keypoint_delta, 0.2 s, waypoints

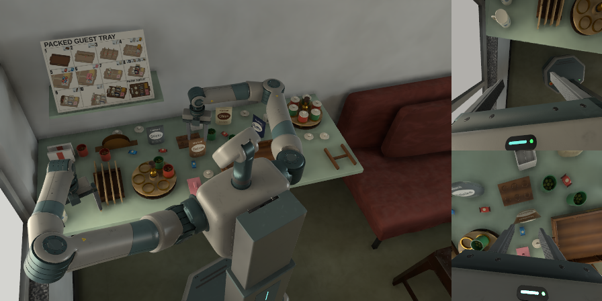R -86 1413 1318, -1 100 1, 100 1 -8, 66. L -482 1268 785, 0 100 0, 84 0 54, 128. Base. Camera 1558, 3 75 66, 100 -4 0

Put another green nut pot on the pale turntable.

R562500535502500500502499500 L500500500500500500500499500 B500500500
